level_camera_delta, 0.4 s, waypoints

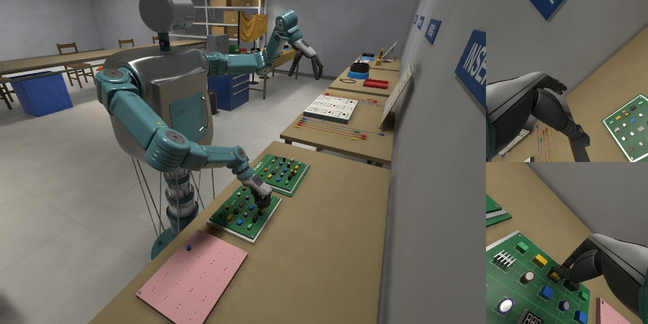R 78 635 698, 3 100 -2, 87 -4 -49, 0, tips 15 40 124, 17 51 126, 6 43 71. L 261 233 1069, 0 100 0, -88 0 48, 96, tips 15 12 123, 21 -106 124, 4 -106 125. Base. Camera 682, 1 53 85, 100 -1 0

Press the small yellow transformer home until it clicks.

R495520500500500500500t501503499i501497499m500500501 L500500500500500500500 B500500500
